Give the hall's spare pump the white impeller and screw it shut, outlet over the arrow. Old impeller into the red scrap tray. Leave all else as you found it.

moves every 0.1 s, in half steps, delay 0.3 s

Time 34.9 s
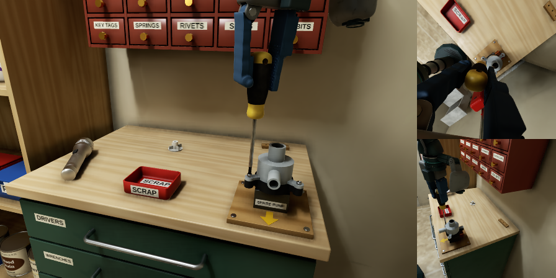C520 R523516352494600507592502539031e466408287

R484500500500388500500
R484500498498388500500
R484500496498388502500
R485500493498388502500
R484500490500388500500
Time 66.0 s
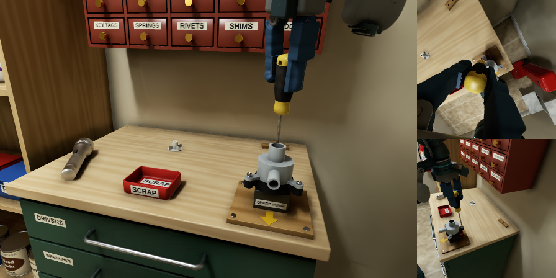C520 R535517358504599516548512413031e470411288

R498490498
R498484498500508502500
R493484496501546506500
R485492493504588511500
R482494496504608511500
R484494498503610513500
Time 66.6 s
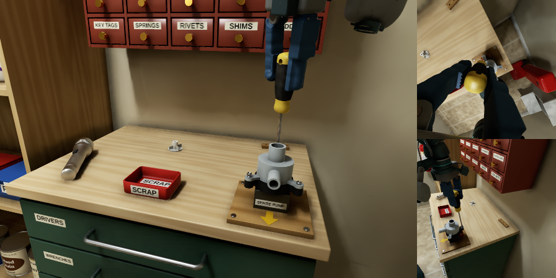C520 R535516358504599516543512410031e469410288

R485496503503610513500
R485498505505610515500
R487496505505610513500
R490496508503610513500
R491496510503610513500
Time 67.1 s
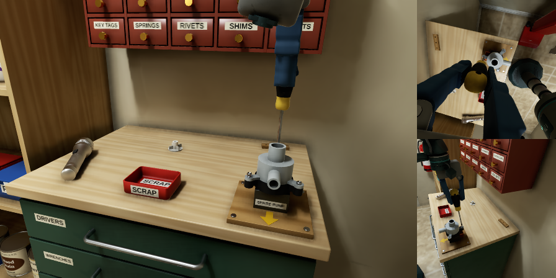C520 R531516358508599513457515411031e466409288

R495496513505610513500
R498494510505612513500
R500494510505612513500
R502494511505610513500
R506494510503610513500
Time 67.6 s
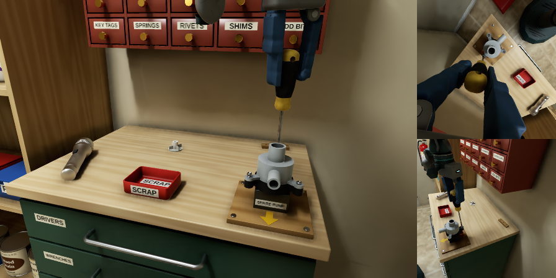C520 R529515361506599509400506500031e467411292

R509496506503612513500
R509496504504612511500
R510496502506610512500
R510496500506610512500
R513496497503612513500
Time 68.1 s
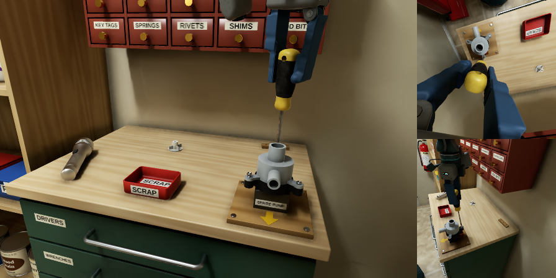C520 R531515364502600507439496579031e469414294

R512496494503612513500
R512496492503610513500
R509496490504610511500
R507496487504610511500
R506496485503608513500
